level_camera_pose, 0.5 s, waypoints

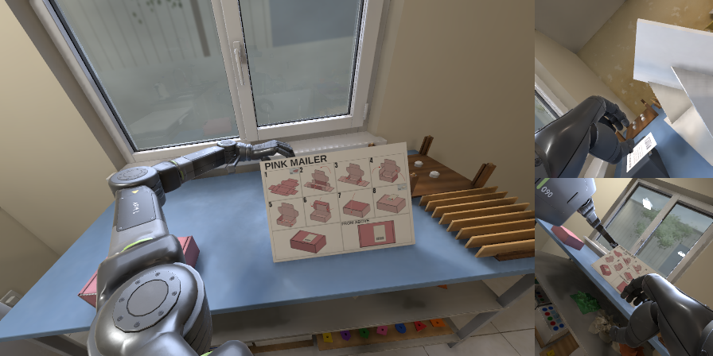R 387 408 -44, -35 79 51, -44 -62 65, 52, tips 15 13 124, 21 80 125, 4 80 125, -13 81 122, -27 83 110. L 34 341 589, 70 71 6, -71 69 13, 23, tips 15 -28 124, 21 -66 125, 4 -67 125, -12 -67 121, -27 -69 109. Base. Head 54 29. Camera 519, -6 55 83, 99 12 0
R597602239465579551456438565052t500500500i500500500m500500500r500500500l500500500 L509585397570571506429569513023t500500500i500500500m500500500r500500500l500500500 B500500500 E500500

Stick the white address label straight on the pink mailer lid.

R597602239465579551456438565051 L522610398588547508452587515035t499506501i500495501m500495500r500496500l500496500
